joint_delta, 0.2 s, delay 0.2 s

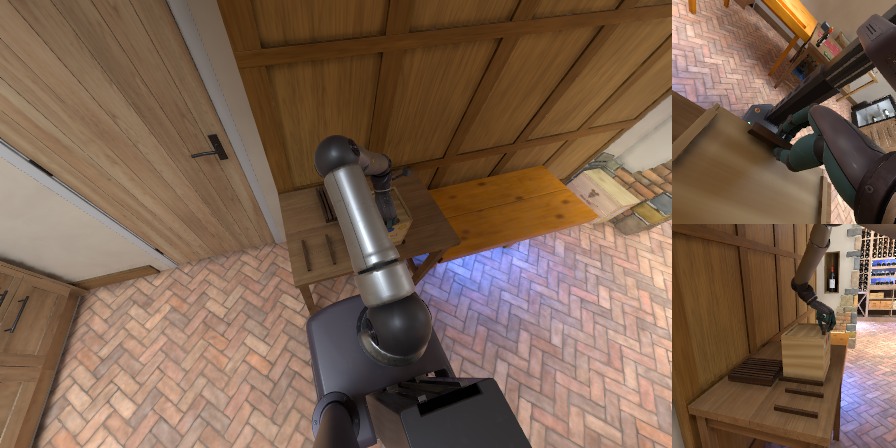R joints -5 71 -40 77 24 79 143, 453 -192 223, -1 0 -100, -100 0 1, 10, tips 15 36 124, 24 61 126, 7 61 126, -11 43 56, -22 42 51. Torso joints 879. Base. Camera 10 135 992, 53 -14 -84, -26 -97 0

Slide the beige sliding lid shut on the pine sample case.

R497488496507497500496515t500489500i500510499m500509500r500499501l500500502 B500500500
